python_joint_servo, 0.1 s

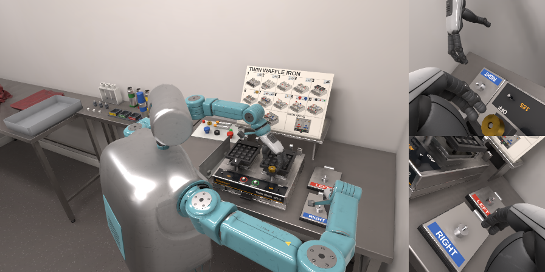R joints 111 78 -106 108 99 -49 -14, 490 -342 113, 0 0 -100, 77 64 0, 96, tips 15 -24 117, 21 117 118, 4 117 118. L joints 100 14 -85 87 93 -59 -4, 495 -72 162, 0 0 -100, -24 97 0, 40, tips 12 -18 124, 23 -73 126, 7 -73 126. Torso joints 283. Base. Camera -189 -718 909, 43 73 -54, 83 -55 -9
right.servo_j([1.929, 1.361, -1.858, 1.877, 1.733, -0.847, -0.247])
right.gripper.move(0.096)
right.move_thumb(0.015, -0.024, 0.117)
right.move_index(0.021, 0.117, 0.118)
right.move_middle(0.004, 0.117, 0.118)
left.servo_j([1.743, 0.249, -1.486, 1.511, 1.628, -1.022, -0.070])
left.gripper.move(0.040)
left.move_thumb(0.012, -0.018, 0.124)
left.move_index(0.023, -0.073, 0.126)
left.move_middle(0.007, -0.073, 0.126)
torso.move(0.283)
base.move(0.000, 0.000, 0.000)

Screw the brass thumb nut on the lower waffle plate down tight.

right.servo_j([1.929, 1.359, -1.859, 1.875, 1.733, -0.847, -0.247])
right.move_thumb(0.014, -0.023, 0.117)
right.move_middle(0.004, 0.118, 0.119)
left.servo_j([1.785, 0.265, -1.545, 1.593, 1.456, -0.994, 0.300])
left.gripper.move(0.038)
left.move_thumb(0.015, -0.020, 0.124)
